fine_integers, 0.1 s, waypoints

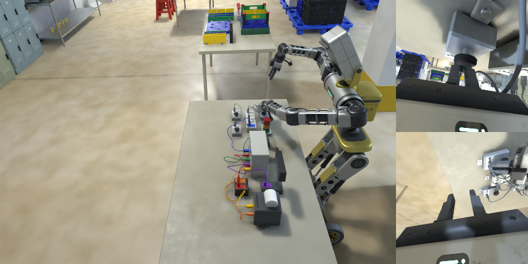R 373 -440 237, 33 0 -94, -1 100 0, 34. L 434 -307 48, 12 -76 -64, 99 16 -1, 12. Base. Camera 676 1471 1208, 10 -79 -60, -100 -7 -7
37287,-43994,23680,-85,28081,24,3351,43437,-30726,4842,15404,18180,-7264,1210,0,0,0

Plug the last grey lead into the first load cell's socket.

37247,-43946,23760,-26,28031,21,3351,43211,-30489,4809,15527,18346,-7207,2314,22,10,1
